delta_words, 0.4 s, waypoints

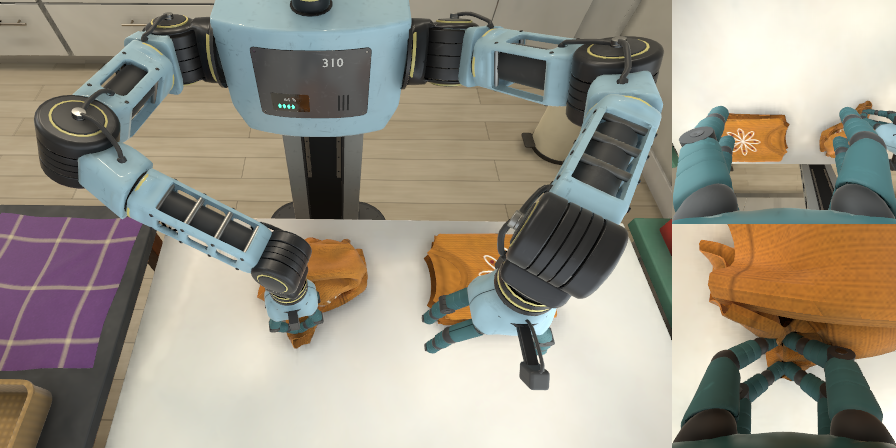R -77 730 266, 0 100 0, 98 0 18, 0, tips 19 -10 129, 19 6 127, -19 5 127, -19 -5 128. L 182 517 170, 0 100 0, -100 0 2, 112, tips 19 66 131, 19 -66 131, -19 -66 131, -19 66 131. Base. Camera 749, -1 84 54, 100 1 0

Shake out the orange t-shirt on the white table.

R left 5 up 29 near 4 ccw 6t500518491i500476486m500477485r500523485 L left 1 near 1 tipaway 0 B501500500
